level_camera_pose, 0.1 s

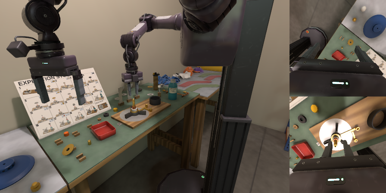R -77 292 813, 0 100 0, 88 0 47, 33. L -241 154 393, 0 100 0, -98 0 20, 110. Base. Camera 434, -1 36 93, 100 4 0
R481573453500600500588500547033 L440538348500600500402500520110 B500500500

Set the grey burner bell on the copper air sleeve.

R481571467500600500588500547073 L440538349500600500402500520110
